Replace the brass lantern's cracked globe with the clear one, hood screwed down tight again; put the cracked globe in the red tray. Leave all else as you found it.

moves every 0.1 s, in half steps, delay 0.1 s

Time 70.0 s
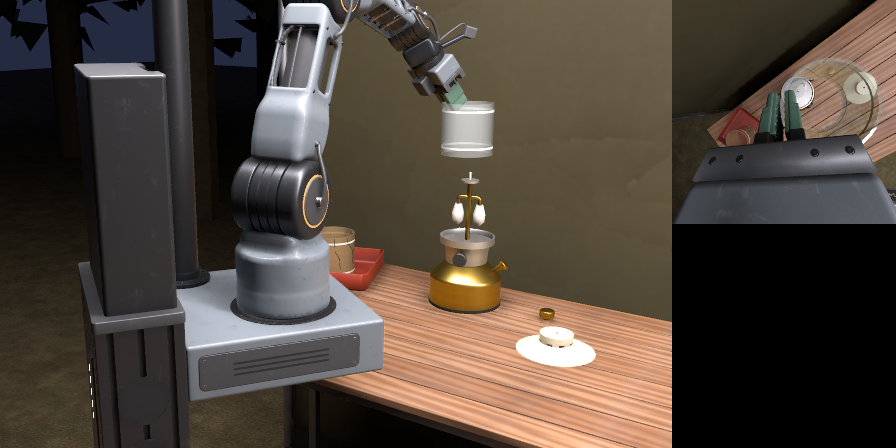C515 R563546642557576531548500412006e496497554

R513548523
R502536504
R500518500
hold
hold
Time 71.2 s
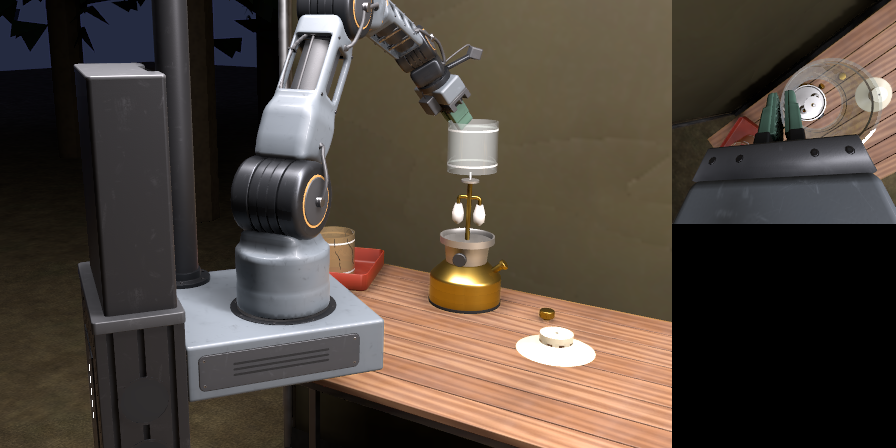C515 R567559650558576531547500412006e500502563

R499582498501500502500
R499582498
R499582498
R499578498
R497568499
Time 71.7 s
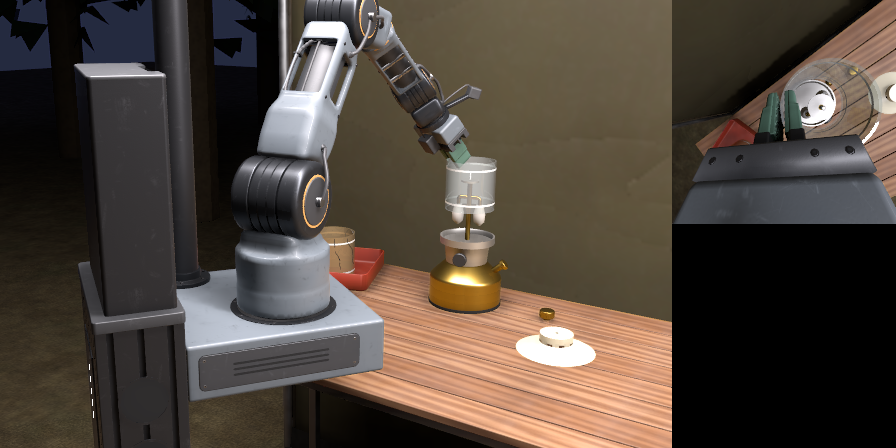C515 R567578650557576532547502412006e503506567

R497554499
R499536498
R500524500
R502516499
R499514498
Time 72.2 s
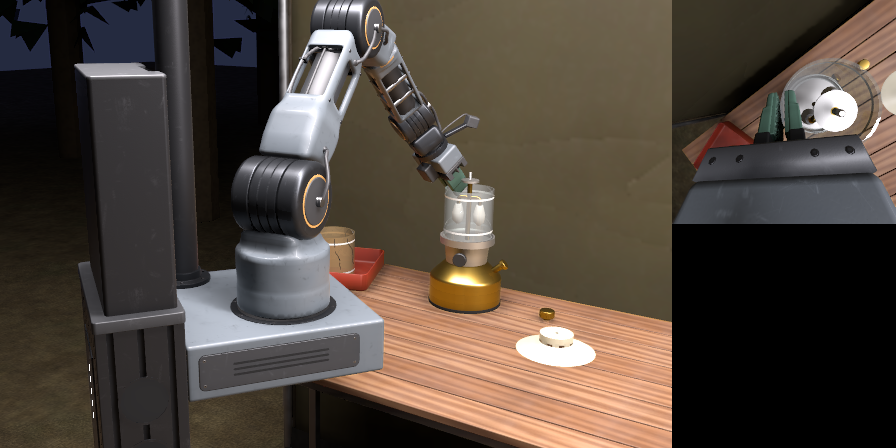C515 R566591650557576532547502412006e505509571

R500508500
hold
hold
R500504500500500500510
R500502500
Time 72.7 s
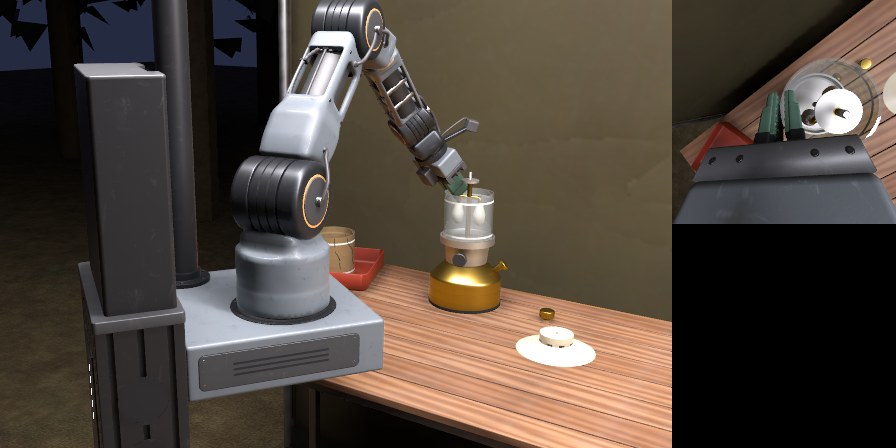C515 R566593650557576532547502412006e505510572

hold
hold
hold
hold
hold
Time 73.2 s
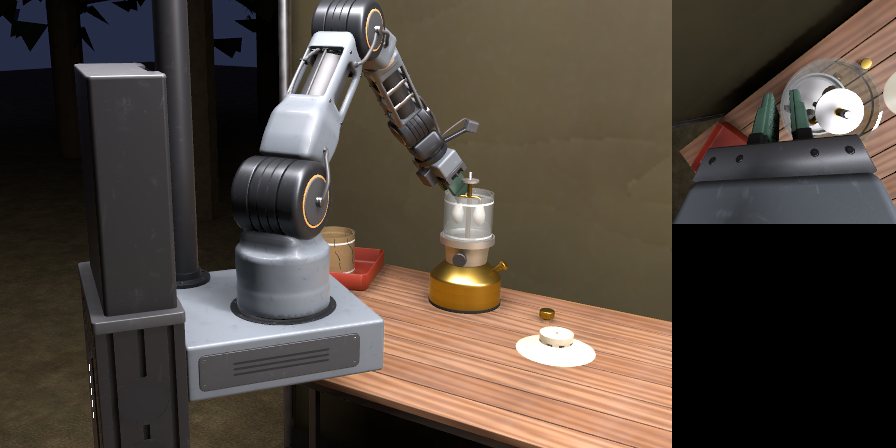C515 R566593650557576532547502412016e505510572

hold
R500478500
R502454499
R502424499
R501406497500502500540
R506396488499506498540
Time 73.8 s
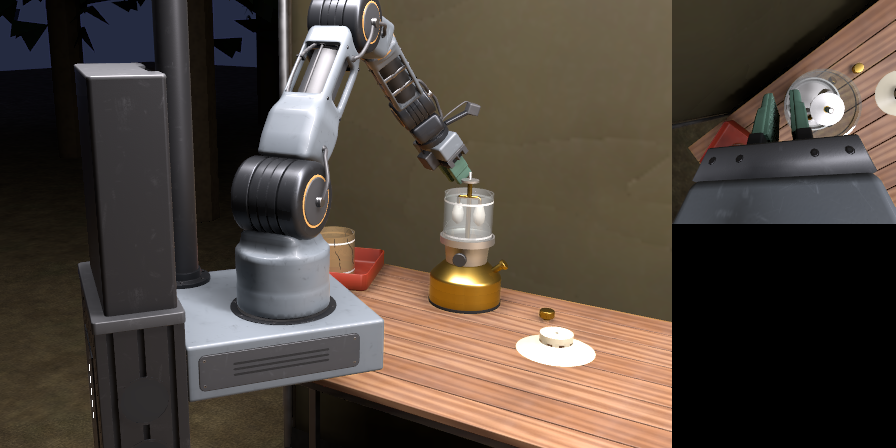C515 R567582650557576532547502412016e504507569

R514402473501510497540
R532436442500512496540
R544474417500514496540
R553506402500514496540
R551524402500514496537
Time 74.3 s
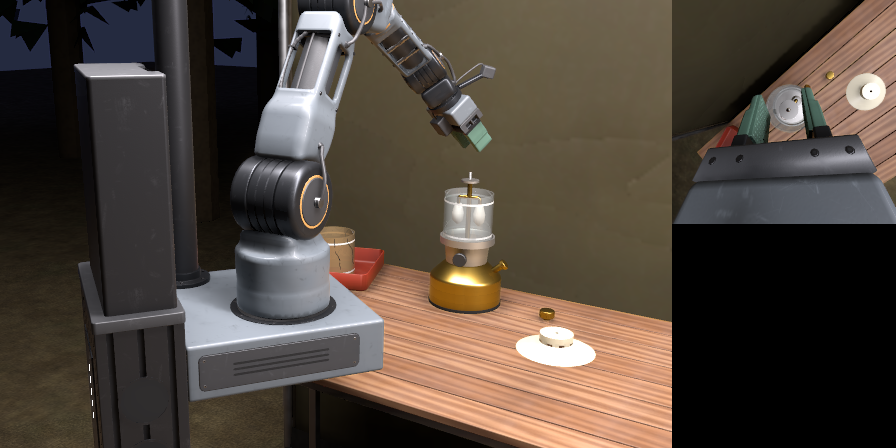C515 R574565636562574526538501408045e501500558

R547540404500514496500
R544548408500514496500
R544556412500514496500
R543562415500514496500
R541570418500514496500
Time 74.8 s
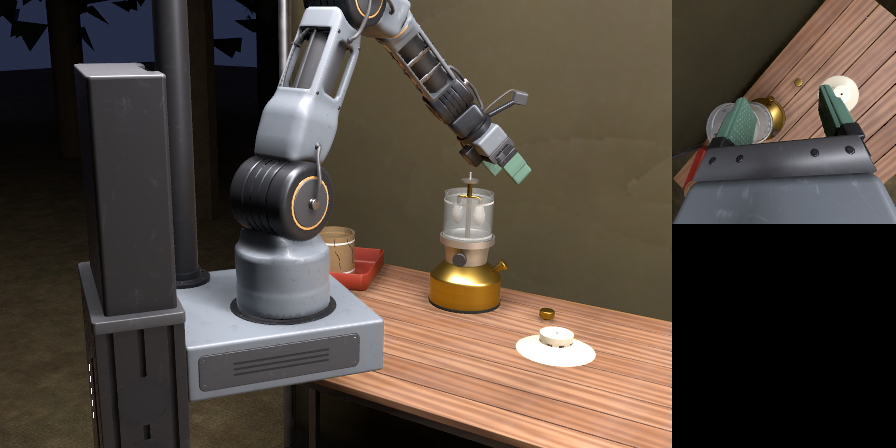C515 R586577612568571519527500404078e503497550

R538572422500514496500
R537576425500514496500
R535576425500512496500
R535576425500512496500
R534578428500514496500
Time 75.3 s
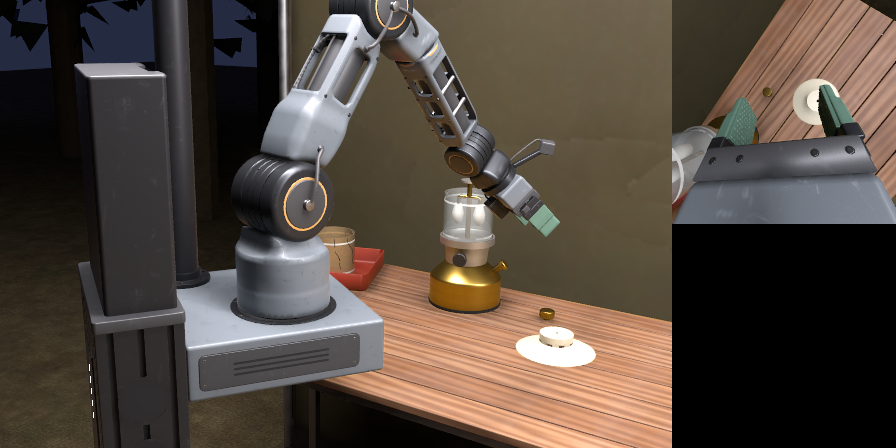C515 R597598590573568510514499401078e516503551

R532584433500514496500
R528592442500514496500
R520598455500512496500
R514600469500512496500
R507588481500510496500
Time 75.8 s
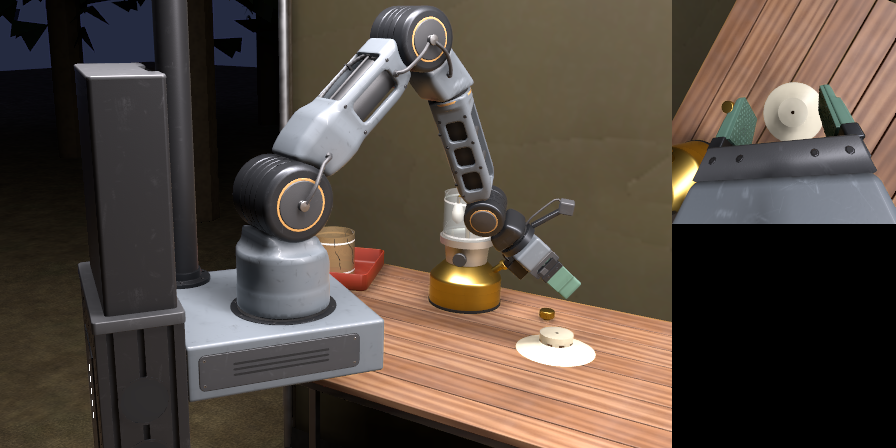C515 R604620577575566502504499400078e528513554

R502572490500508496500
R501542497
R500518500
hold
R500500500
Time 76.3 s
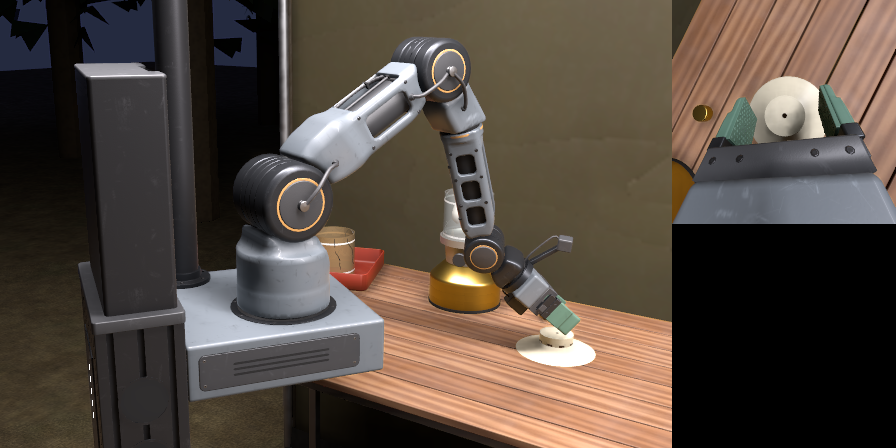C515 R604633576577564499499500400078e537525559

R500500500
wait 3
R500512504
R500526509
R501532506
R499530503500502500460
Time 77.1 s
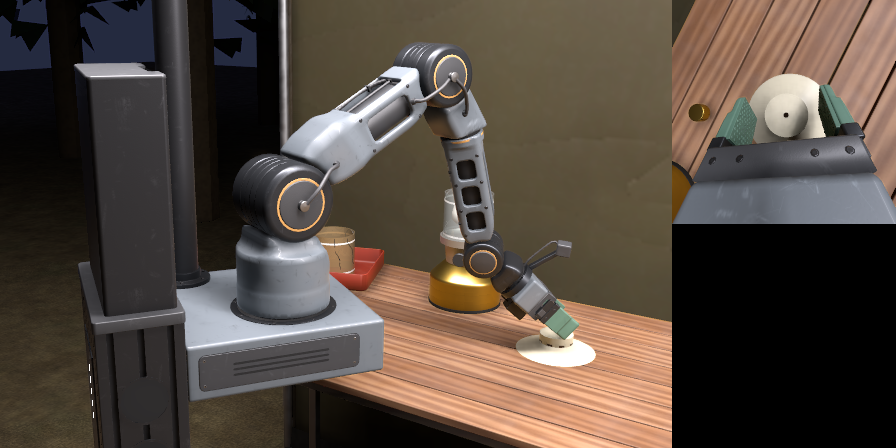C515 R604637577577564499499500400078e538528561

R500522500500502500460
R500514500500500500460
R500506500
R499502498500500500460
R500500500500500500460
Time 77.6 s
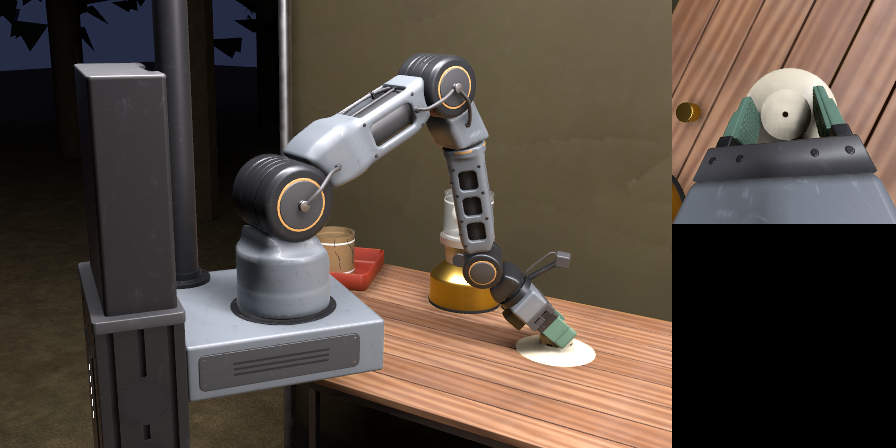C515 R604641577577564499498500400058e539531562

R500500500500500500460
R500500500500500500490
R500500500500500500490
R500500500500500500490
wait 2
R500482500500498500500
R501458502500496500500
R499428507500494500500
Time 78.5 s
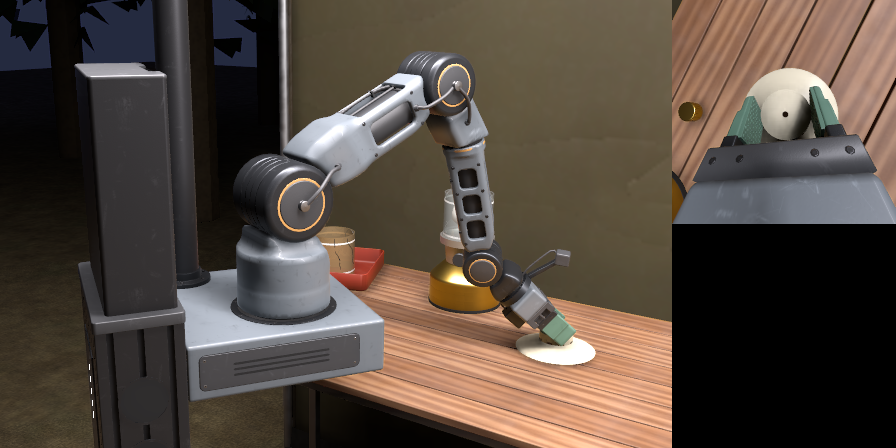C515 R604637577577564500500500400058e538528560

R494408514500492500500
R487400528500490500500
R482398537500488500500
R481400544500488500500
R480402547502488499500
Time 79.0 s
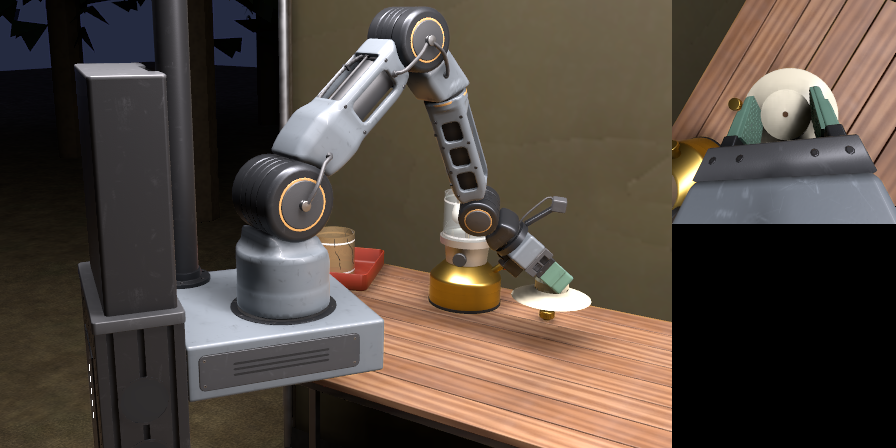C515 R601612584577564506509499400058e524510555

R479404548502488499500
R477402549500486500500
R476402551500486500500
R477406553500486500500
R474410557500488500500
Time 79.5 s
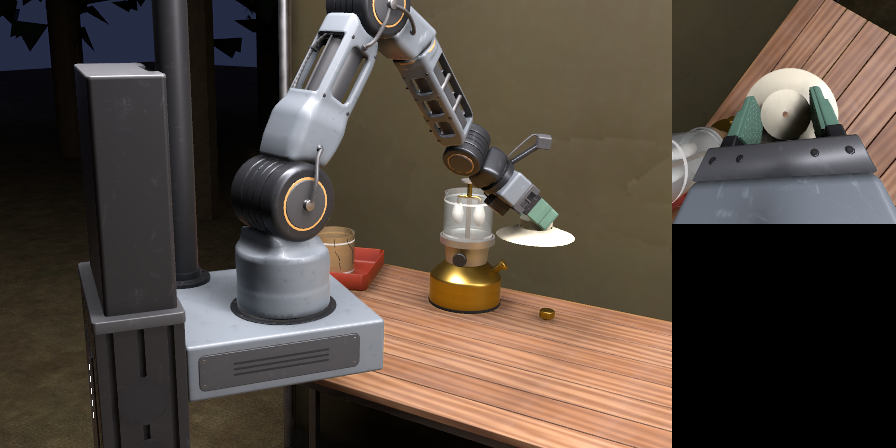C515 R595589596575564515519500402058e512500550

R471414560500486500500
R468418567500486500500
R466424572500486500500
R460434579500486500500
R458444584500486500500
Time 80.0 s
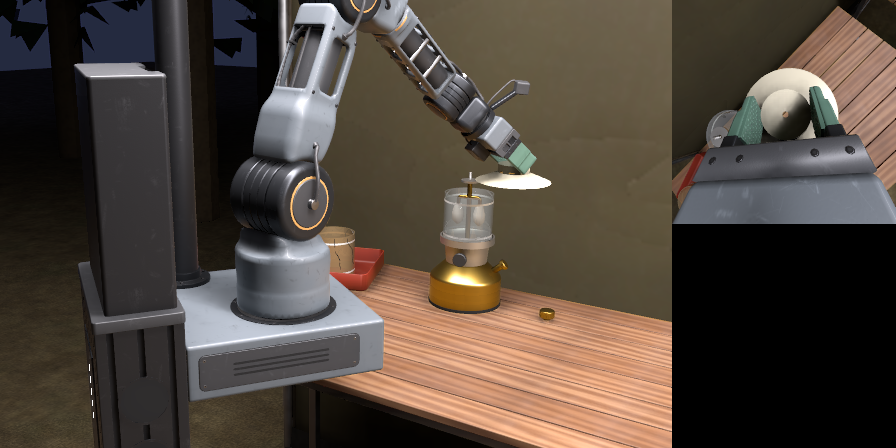C515 R586568613573564523531500405058e501495547

R455456590500486500500
R454470593502486499500
R456500588502486499500
R462530574500486500500
R477552544500488500500
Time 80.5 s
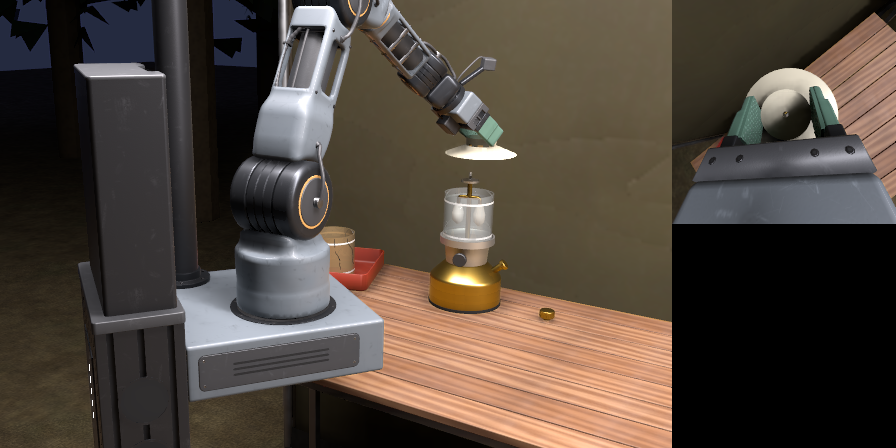C515 R574563637569564533543500410058e499498555

R489556519500492500500
R496540502
R499518498500498500500
R501504497
R501500497
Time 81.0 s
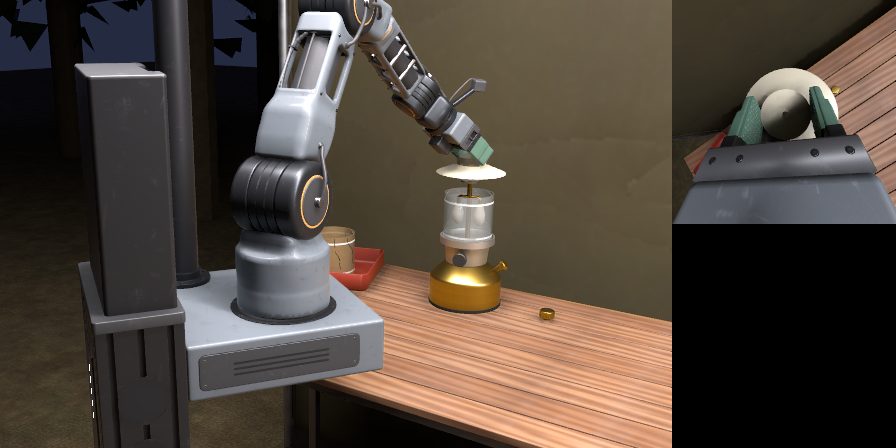C515 R572571640568564536547500412058e501500558

hold
hold
hold
R500516500
R500534500
R500542500
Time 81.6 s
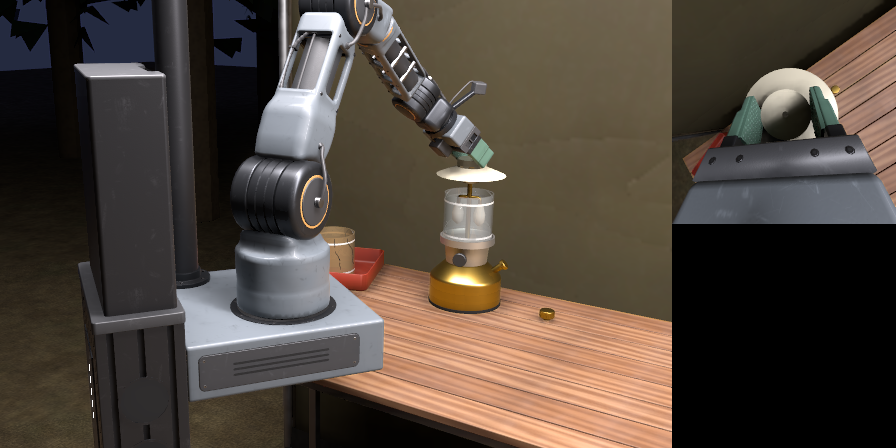C515 R573574640568564536547500412058e501500559

R500538500
R499530498
R499526498
R499534498
R499542498
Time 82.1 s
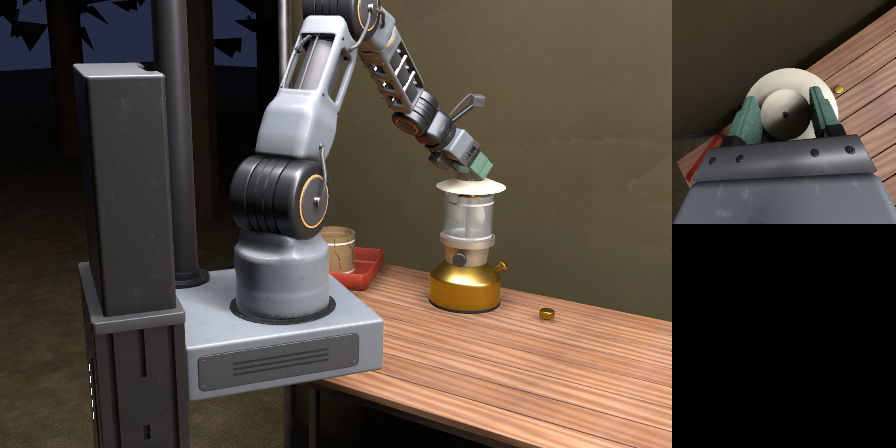C515 R573579640569562537547500412058e503502562

hold
hold
hold
R499534498
R499524498
R499510498
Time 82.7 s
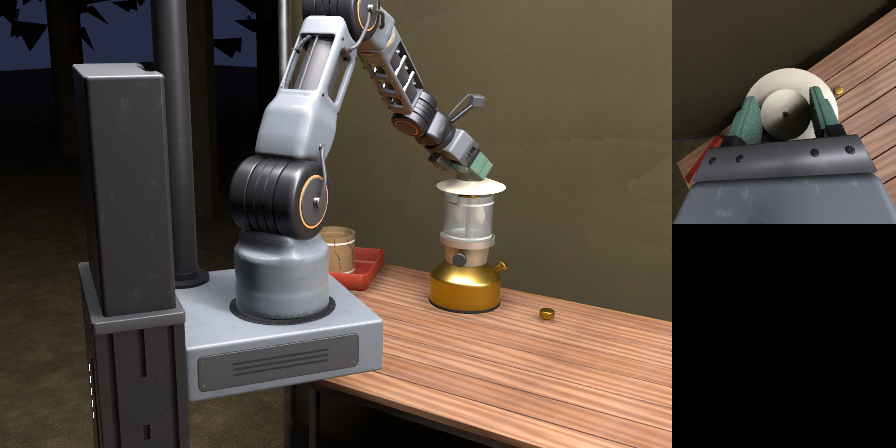C515 R573579640569562537547500412058e502502562

R499496498
R502490499
R501484497
hold
hold
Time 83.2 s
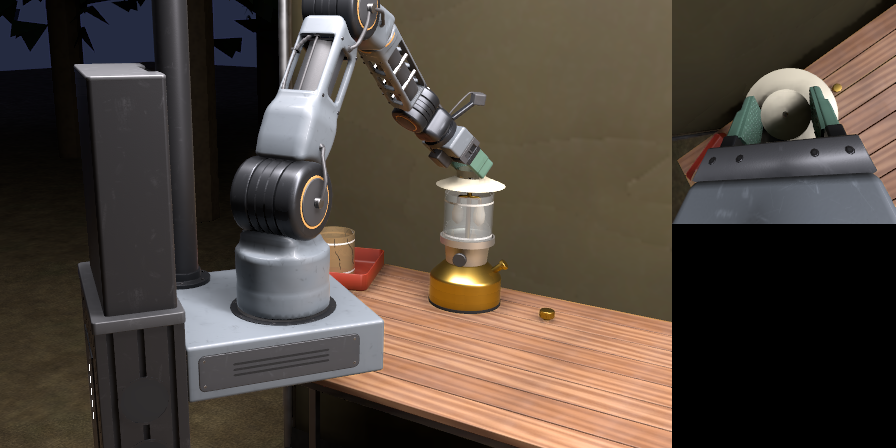C515 R572577640568564536547500412058e502502561

hold
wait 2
R498504501
R498510501
R498514501
R497516499
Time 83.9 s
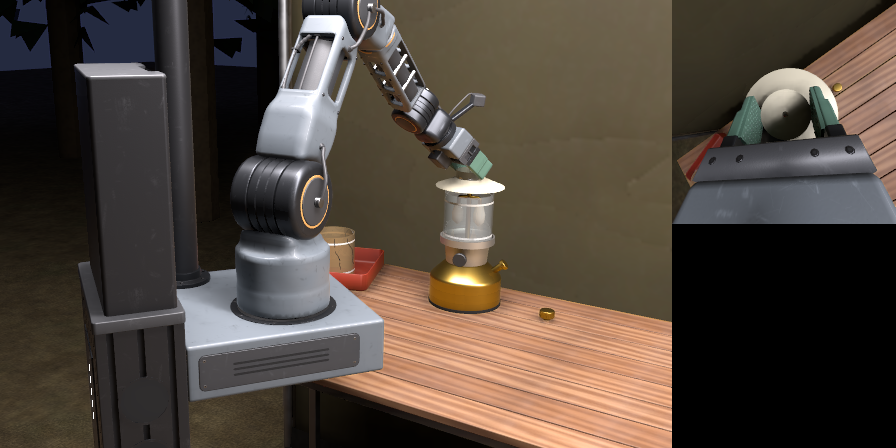C515 R572579640568564536547500412058e502502561

hold
hold
R500498500
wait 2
R500504500
R500508500
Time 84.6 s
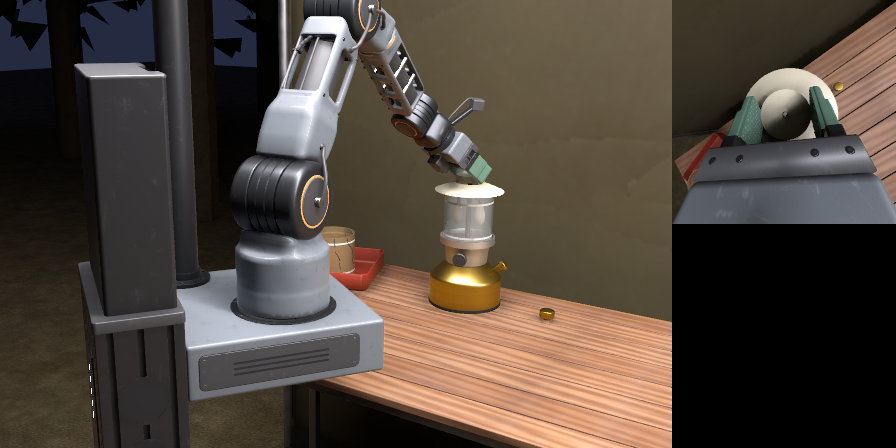C515 R572581640568564536547500412058e503502562

R500512500
R500510500
R499506498
hold
hold
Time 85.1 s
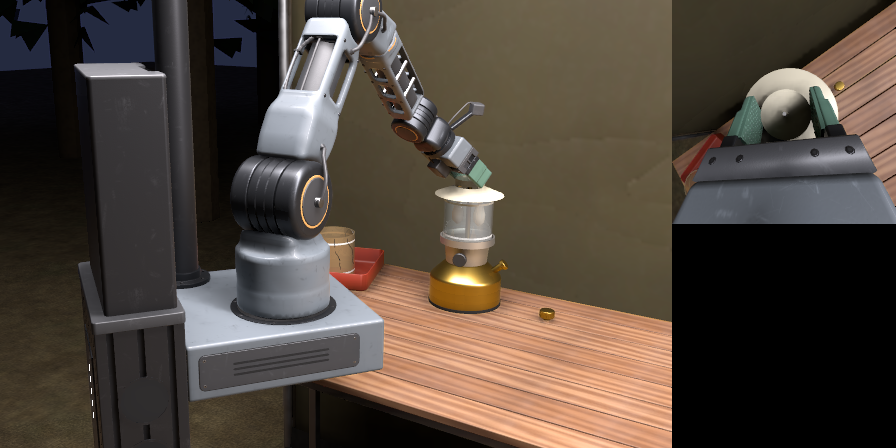C515 R572583640568564536547499412058e503503563

hold
R500502500501500502518
hold
R502500499
hold
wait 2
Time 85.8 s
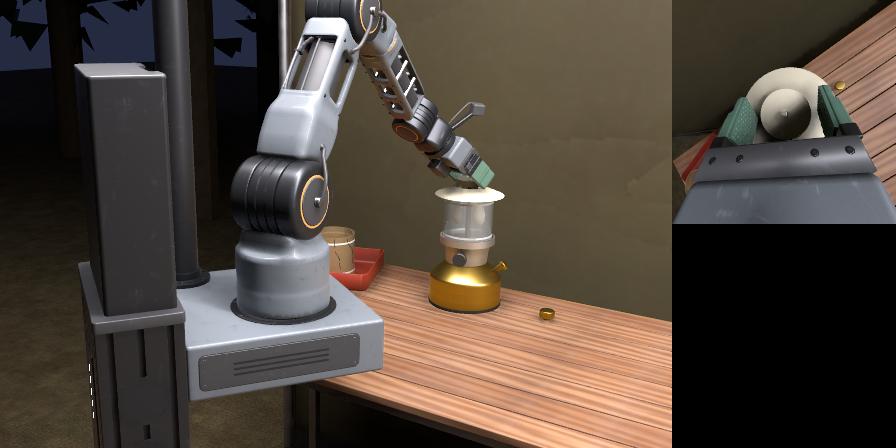C515 R572583640568564536547500412076e503503563

hold
R500500500
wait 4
R498502501
hold
hold
hold
R500478500500502500500
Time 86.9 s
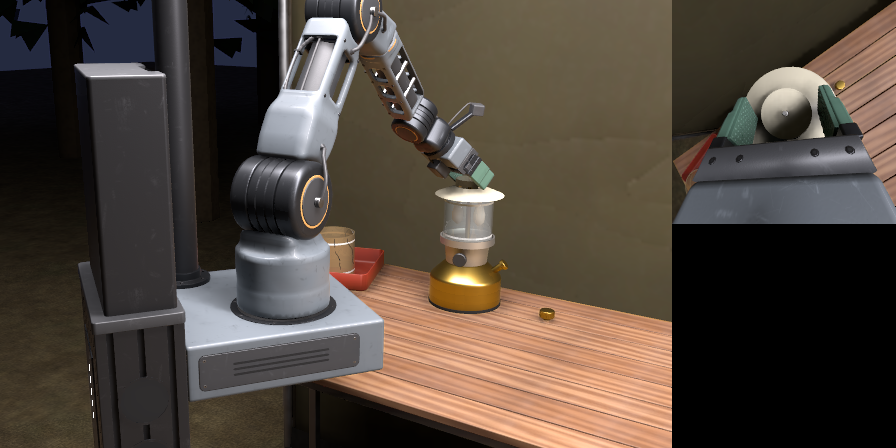C515 R572583640568564536547500412076e503503563

R502456499499504503470
R512434492498506510500
R528430480498510514500
R555458462497514521500
R577502448495518527500
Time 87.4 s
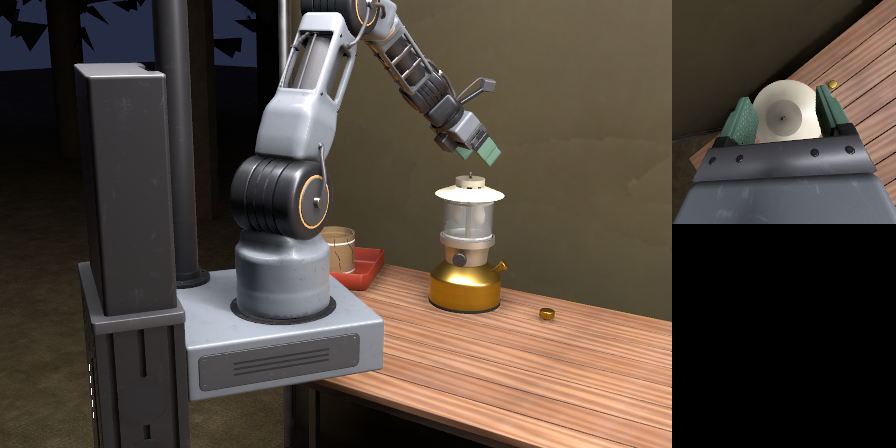C515 R576570637565570531542502409067e502500558

R590534442496520529500
R587550441496520529500
R576564446496520529500
R567578450494520529500
R553592459494522529500
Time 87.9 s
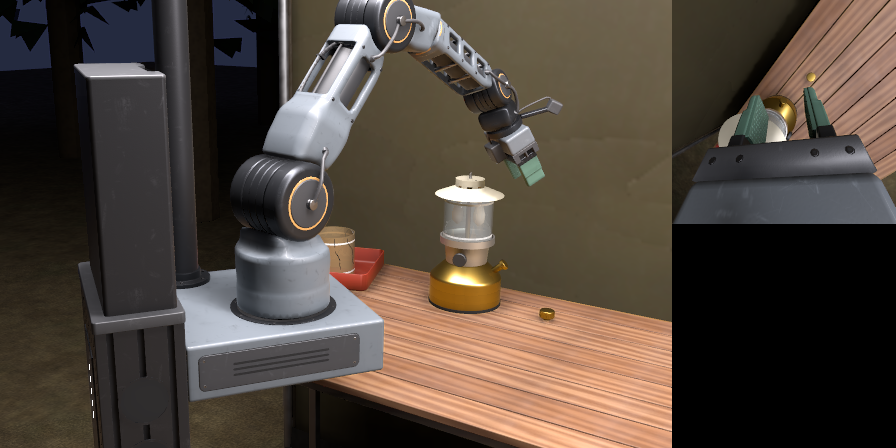C515 R597581623548586518524507403046e515506559

R542600467494522529500
R530608475494522529500
R522610481496522529500
R515614484496522529500
R509614487496520529500
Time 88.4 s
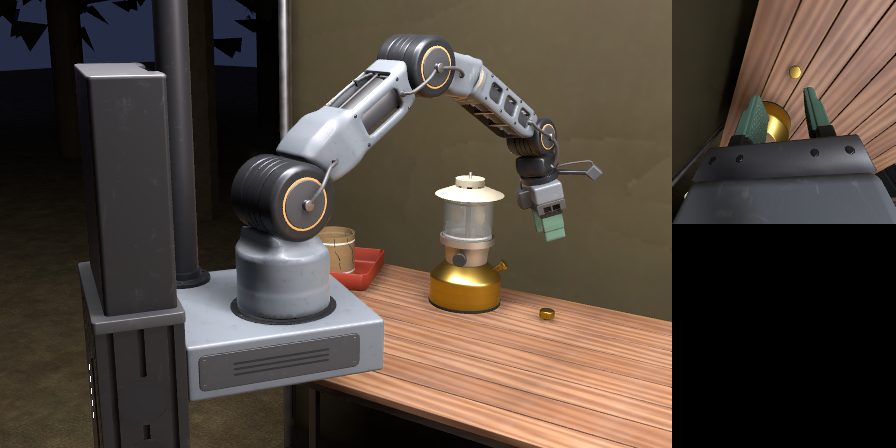C515 R607608615526596506502506400046e532524565

R504614489496518529500
R501610493497518526500
R498596496497516521500
R496576497497512517500
R497544499498506510500
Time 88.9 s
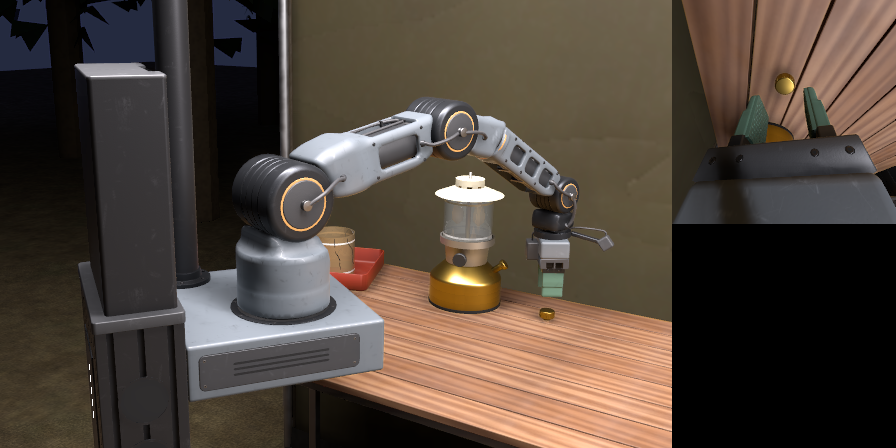C515 R607636614503600501485501401046e543549569

R498518501
R501502502500502500500
hold
R500502500
hold
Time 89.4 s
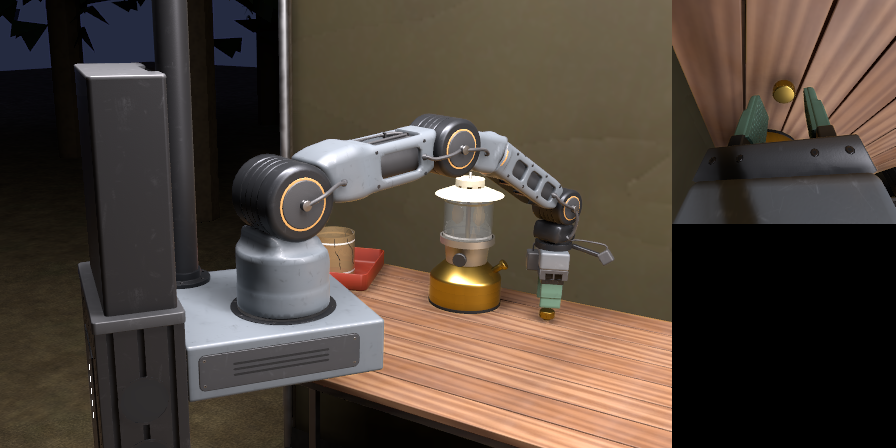C515 R607640614500600500483500401046e544556570

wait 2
R500512500
R499526498
R499532498
R500528500500500500460
R500522500500500500460
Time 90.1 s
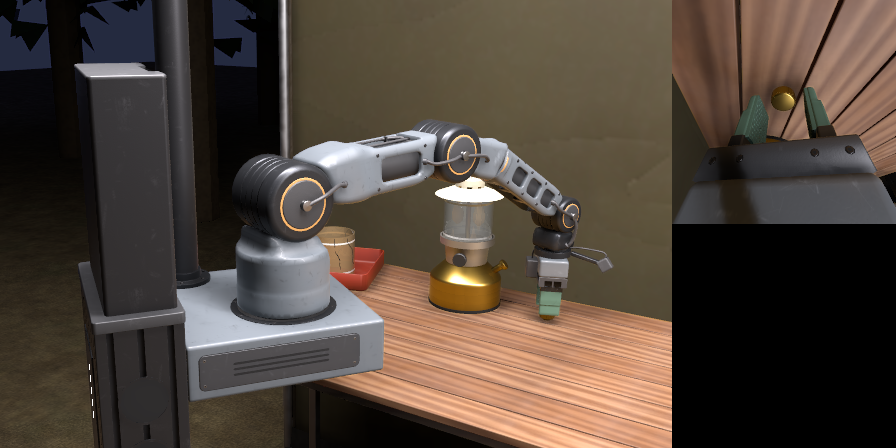C515 R607644613500600500483500401046e544559570

R500514500500500500460
R500506500
R500502500
R500500500500500500463
hold
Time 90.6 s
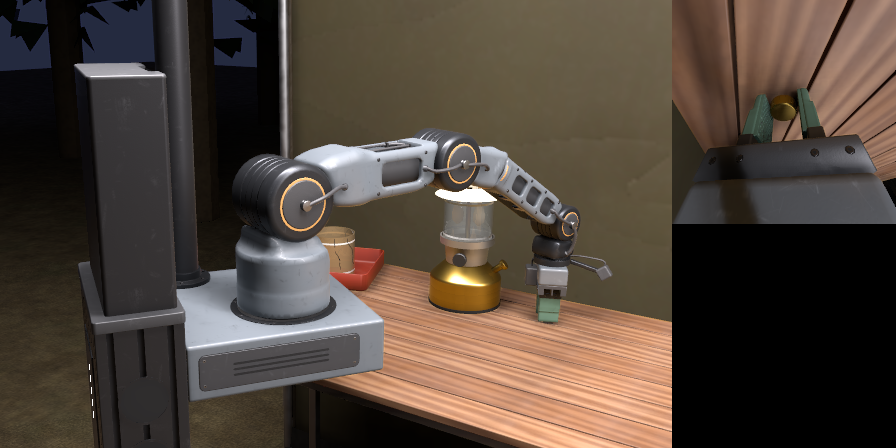C515 R607648614500600500483500401028e545562570

hold
hold
hold
R500478500500496500500
R500454500500490500500
R501422502502484499500
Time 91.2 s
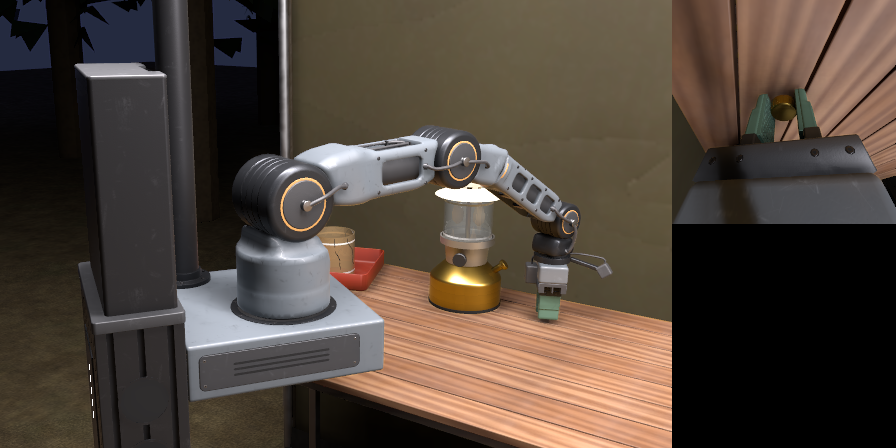C515 R607643614500600500486500401027e544558570

R499406503500480500500
R495390504500476500500
R492388506500474500500
R488386508500474500500
R484388512499474503500
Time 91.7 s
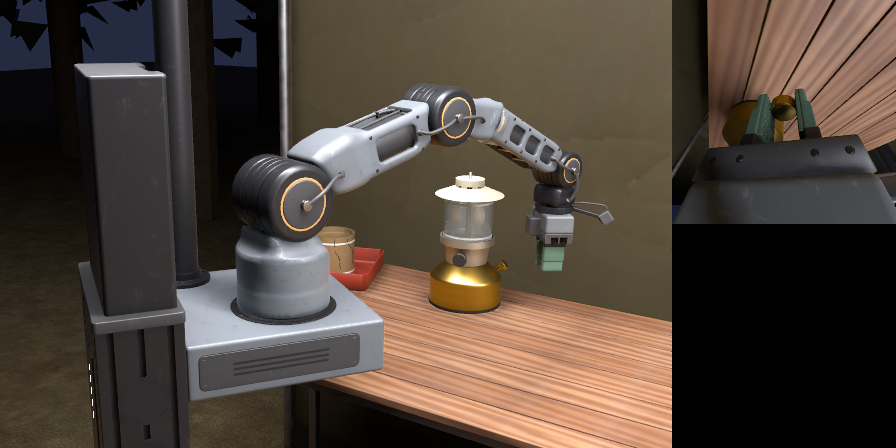C515 R606619614501600500505500400027e541544568

R478390515499474503500
R474392519500474500500
R465396524500472500500
R457400530500472500500
R447408537500474500500
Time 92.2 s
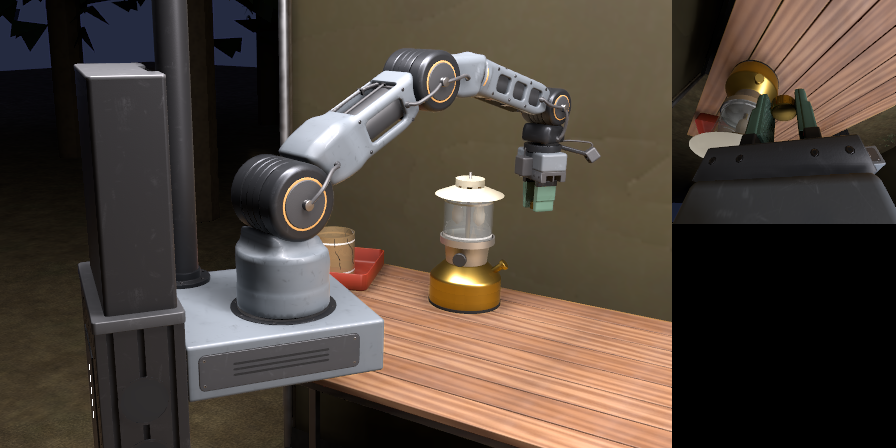C515 R598591619500600500529500404027e534529567

R438418543500474500500
R429428550501474502500
R423438552501472502500
R418454555500472500500
R418472555500474500500
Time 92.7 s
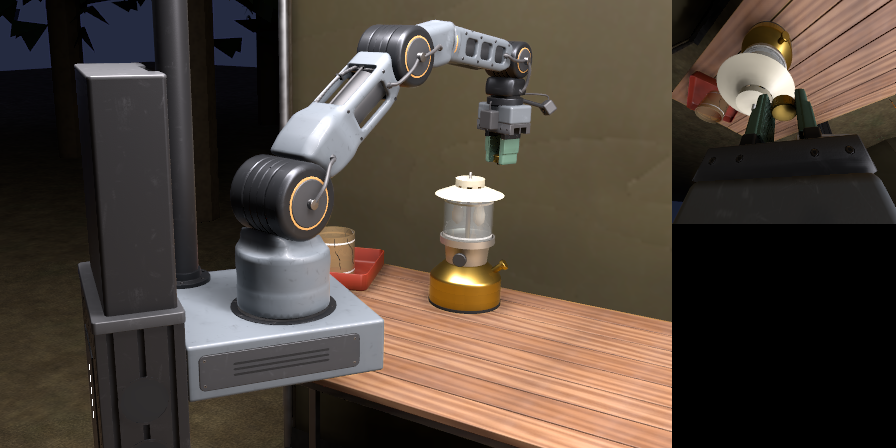C515 R578571633500600500554500416027e522519570

R439508540500478500500
R469538519500484500500
R491538504501492502500
R498518501
R500506500500500500500
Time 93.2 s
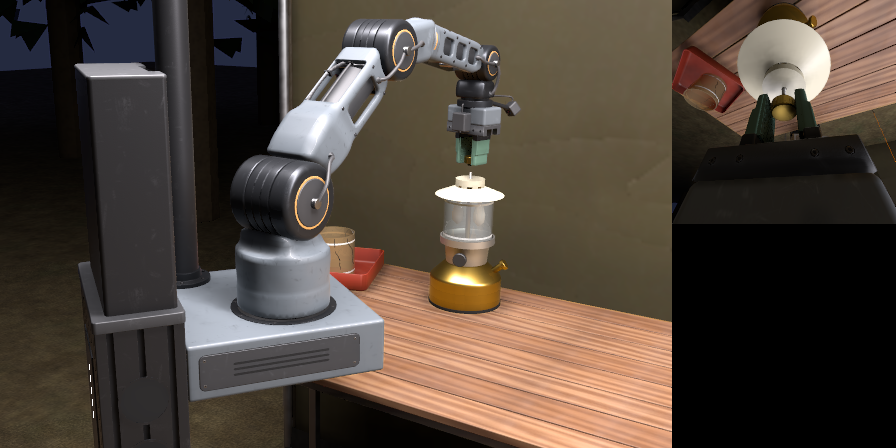C515 R570575638500600500564500423027e518518573

hold
hold
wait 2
R502508499
R502518499
R500520500
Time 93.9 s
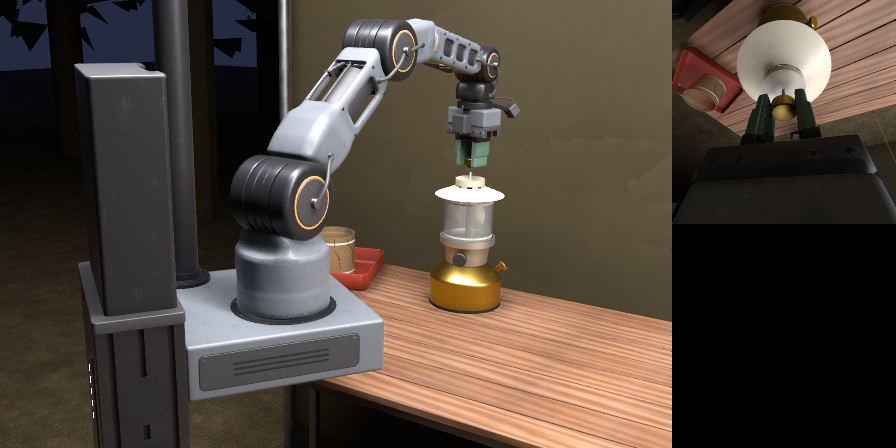C515 R570577638500600500564500423027e518518573

R500516500
R500514500
R500518500
R500520500
hold
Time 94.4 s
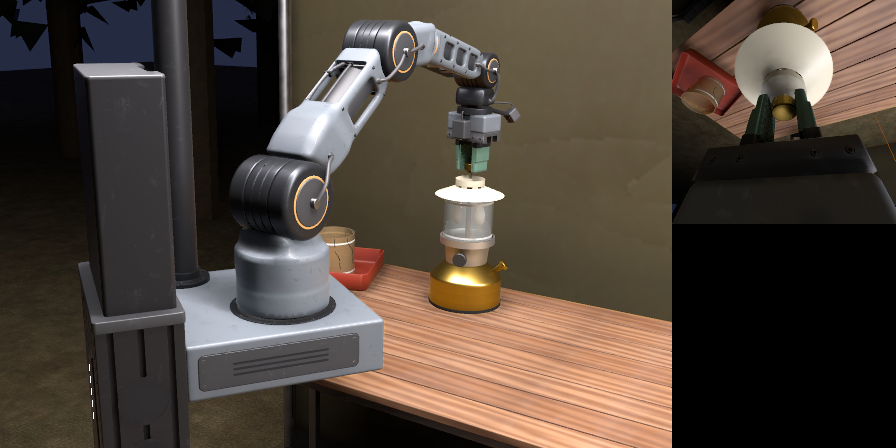C515 R570579638501600501564500423027e518519573

hold
R500508500
R500498500
R497494499
R497492499
hold
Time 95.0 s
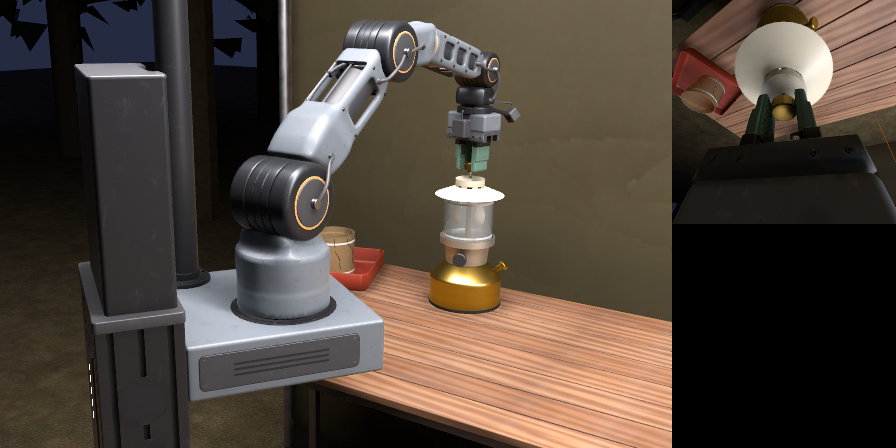C515 R570578638500600500564500423027e518519573

hold
hold
R499498498
hold
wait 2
R500504500
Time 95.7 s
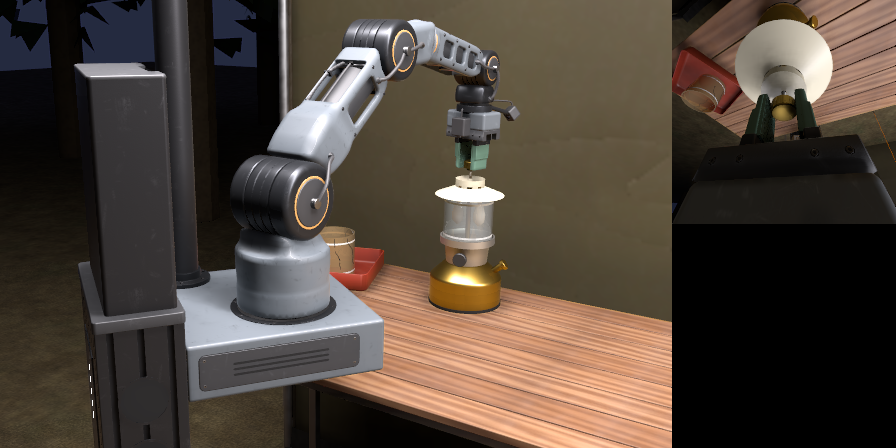C515 R569577638500600500564500423027e518518573

R500508500
R500512500
R500512500
R499512498
R499512498
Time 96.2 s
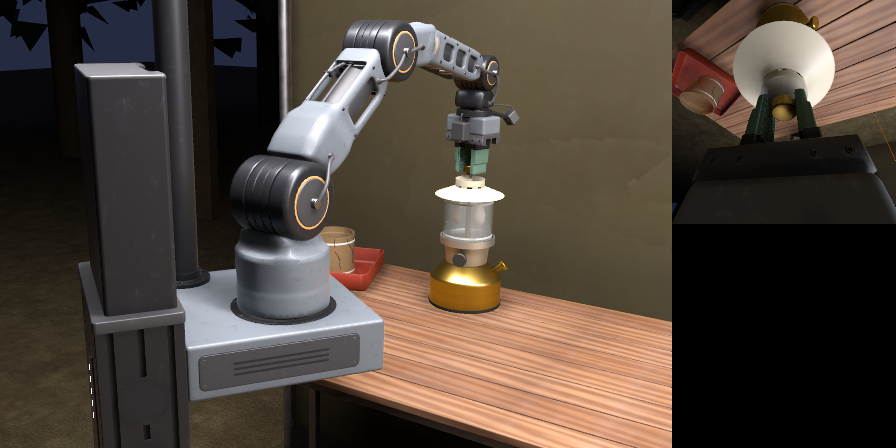C515 R569580638500600500564500423027e518518573

hold
hold
hold
R500504500501546502500
R500504500500592500500
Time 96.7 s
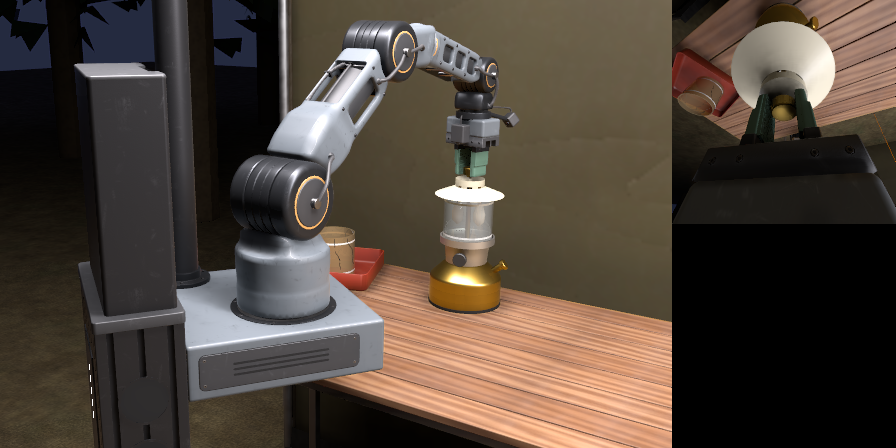C515 R569581638501600499562499421027e518519573

R500504500500614500500
R500504500500616500500
R501504497500616500500
R501504497500618500500
R501504497499618498500
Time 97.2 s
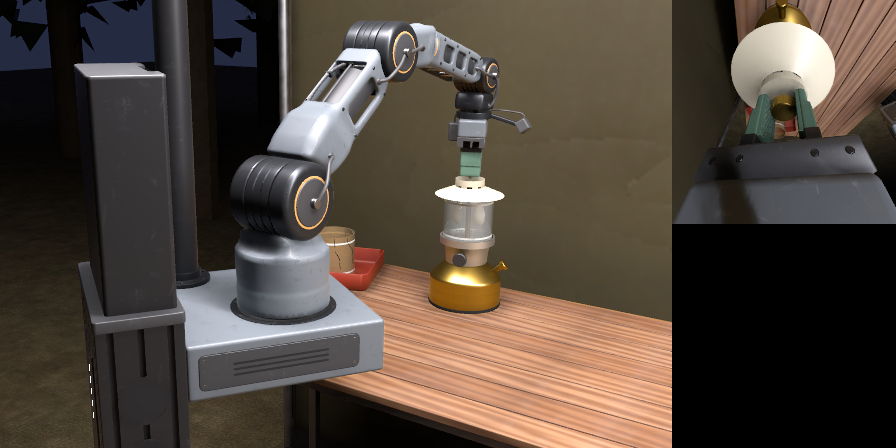C515 R569581638500600500456500410027e518519573

R501504497497616499500
R501504497497616499500
R501504497497618499500
R501504497497618499500
R499504498497618499500
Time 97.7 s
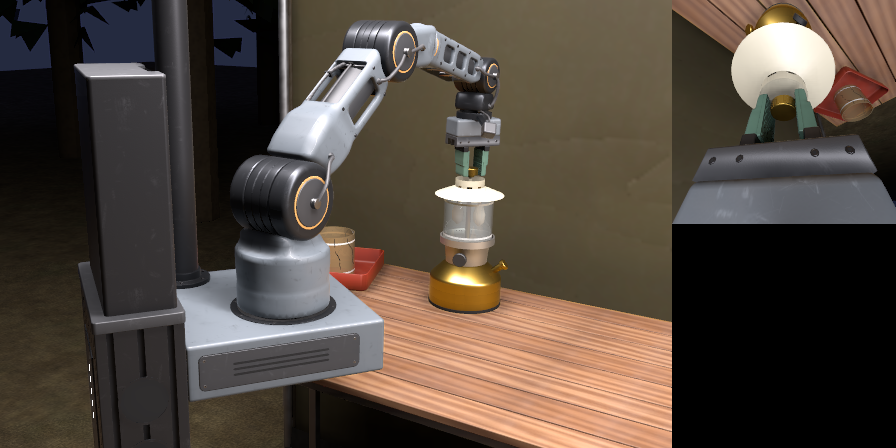C515 R569581638500600501400500492027e518518573

R499504498498616501500
R499504498496616502500
R499504498496616502500
R499504498496618502500
R499504498496616502500
